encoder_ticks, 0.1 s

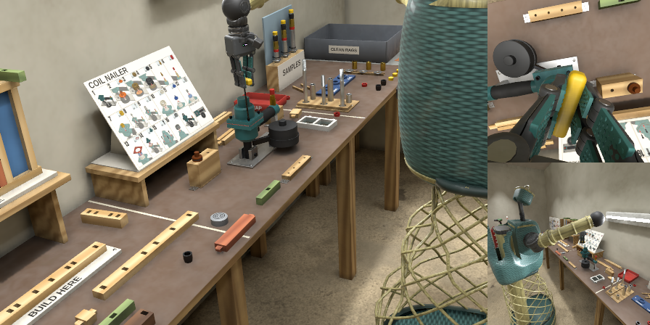R joints 121 41 60 110 110 75 -84, 693 -151 294, -1 0 -100, 58 81 -1, 17. Torso joints 654. Base. Camera 13 1521 845, 35 -84 -42, -93 -35 -9
3422,2514,2733,3298,3296,2906,1091,17,654,0,0,2048

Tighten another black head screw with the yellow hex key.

3441,2509,2706,3303,3300,2881,1372,0,655,0,0,2048
